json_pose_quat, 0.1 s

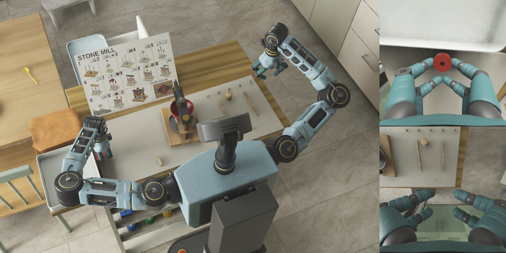R 408 -357 298, 0 0 -100, 1 -100 0, 34, tips 19 -25 109, 19 25 110, -19 25 109, -19 -26 110. L 451 344 48, 0 0 -100, 100 6 0, 26, tips 18 20 130, 19 -22 131, -19 -7 126, -19 7 126. Base. Camera -532 362 1649, 51 -21 -83, -37 -93 1
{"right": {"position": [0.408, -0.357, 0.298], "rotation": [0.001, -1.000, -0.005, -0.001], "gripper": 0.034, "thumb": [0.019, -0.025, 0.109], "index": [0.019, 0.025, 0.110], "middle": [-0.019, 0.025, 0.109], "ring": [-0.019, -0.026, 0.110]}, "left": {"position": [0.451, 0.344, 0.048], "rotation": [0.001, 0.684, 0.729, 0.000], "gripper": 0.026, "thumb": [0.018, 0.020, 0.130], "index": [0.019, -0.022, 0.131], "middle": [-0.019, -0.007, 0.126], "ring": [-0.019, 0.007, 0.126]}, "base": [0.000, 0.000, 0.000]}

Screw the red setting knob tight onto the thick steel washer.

{"right": {"thumb": [0.019, -0.027, 0.110], "index": [0.019, 0.025, 0.109]}, "left": {"position": [0.451, 0.344, 0.066], "rotation": [0.000, 0.684, 0.730, -0.002], "gripper": 0.011, "thumb": [0.018, 0.009, 0.127], "index": [0.019, -0.005, 0.125], "middle": [-0.019, -0.006, 0.126], "ring": [-0.019, 0.006, 0.125]}}
